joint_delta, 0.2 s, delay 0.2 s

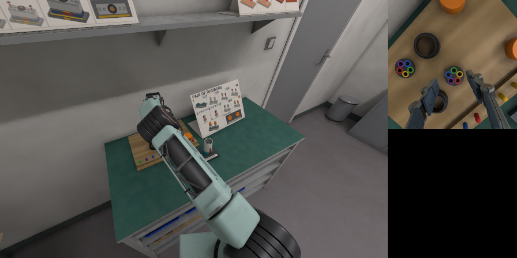R joints -39 72 -36 50 37 62 15, 663 283 66, 9 0 -100, -9 -100 -1, 61. Torso joints 396. Base. Camera 2 129 736, 72 -5 -69, -7 -100 0

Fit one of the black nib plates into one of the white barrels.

R507522509497503479497500
